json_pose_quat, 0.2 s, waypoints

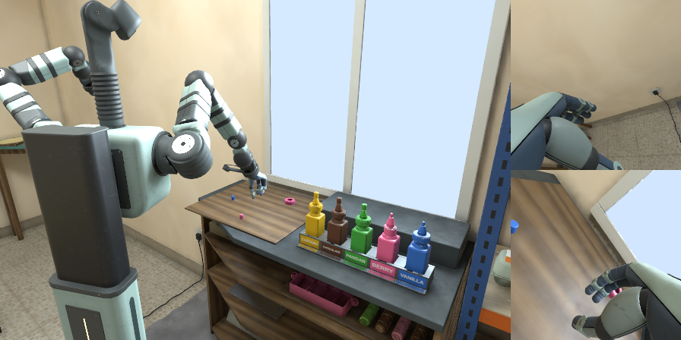R 482 -273 81, -1 0 -100, 95 -32 -1, 28, tips 13 19 105, 20 59 106, 5 59 105, -8 34 55. L 441 333 393, 0 0 -100, -99 -17 0, 81, tips 13 10 103, 18 -89 104, 3 -89 105, -11 -90 102. Base. Camera -693 -611 593, 91 26 -32, 27 -96 -2
{"right": {"position": [0.482, -0.273, 0.081], "rotation": [0.002, -0.811, -0.585, 0.003], "gripper": 0.028, "thumb": [0.013, 0.019, 0.105], "index": [0.020, 0.059, 0.106], "middle": [0.005, 0.059, 0.105], "ring": [-0.008, 0.034, 0.055]}, "left": {"position": [0.441, 0.333, 0.393], "rotation": [0.000, 0.765, -0.644, -0.001], "gripper": 0.081, "thumb": [0.013, 0.010, 0.103], "index": [0.018, -0.089, 0.104], "middle": [0.003, -0.089, 0.105], "ring": [-0.011, -0.090, 0.102]}, "base": [0.000, 0.000, 0.000]}

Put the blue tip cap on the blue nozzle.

{"right": {"position": [0.498, -0.248, 0.073], "rotation": [0.002, -0.815, -0.579, 0.003], "thumb": [0.012, 0.019, 0.105]}, "left": {"position": [0.440, 0.331, 0.394]}}
